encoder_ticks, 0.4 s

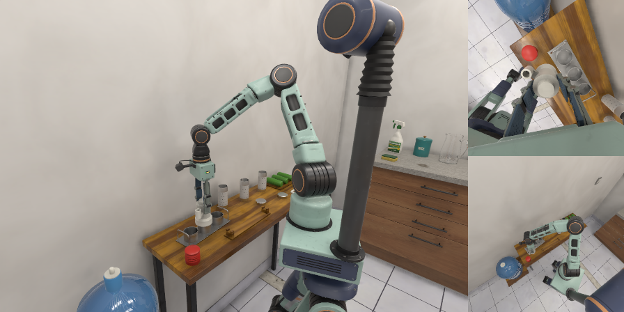R joints 57 33 69 120 -39 54 -18, 427 -9 200, -1 -1 -100, 79 -62 0, 54. Torso joints 395. Base. Camera 23 800 684, 31 -90 -30, -94 -33 1
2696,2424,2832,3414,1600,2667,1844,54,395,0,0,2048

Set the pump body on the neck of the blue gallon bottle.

2573,2566,2874,3327,1477,2756,1481,45,394,0,0,2048
